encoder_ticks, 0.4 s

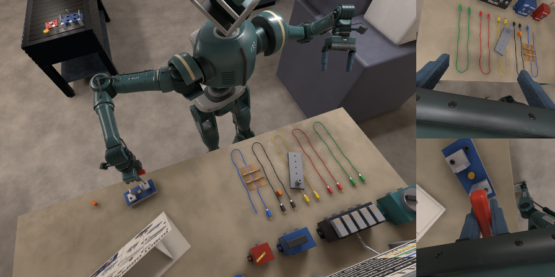R joints 86 122 -94 110 -90 82 95, 190 -581 140, 1 0 -100, -96 29 -1, 16. L joints -11 60 53 133 -80 91 10, 343 340 321, 58 -45 -68, -42 -88 23, 110. Torso joints 485. Base. Camera 667 -466 1025, -45 22 -87, 56 83 -7
3030,3440,974,3305,1019,2980,3130,16,1924,2728,2645,3563,1138,3087,2167,110,485,0,0,2048

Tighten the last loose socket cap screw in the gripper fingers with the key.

3025,3440,974,3307,1017,2973,3391,0,1924,2730,2644,3563,1139,3086,2168,110,485,0,0,2048
